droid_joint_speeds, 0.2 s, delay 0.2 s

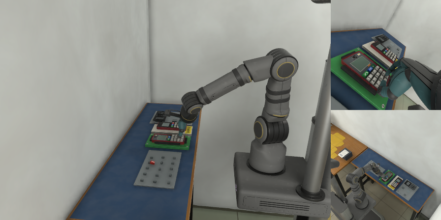R joints -112 13 -99 124 -31 59 122, 406 -7 41, 21 1 -98, 4 -100 0, 7, tips 14 25 90, 15 54 91, 5 36 61. Torso joints 400. Base. Camera 277 1026 538, 17 -92 -35, -98 -18 0

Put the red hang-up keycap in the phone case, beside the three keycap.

[0.25, 0.70, 0.71, -0.17, 0.19, -0.52, 0.75, 0.92, 0.005, 0.003, 0.000, 0.001, -0.007, -0.001, 0.000, 0.000, -0.007, 0.000, 0.000, 0.000, 0.00]
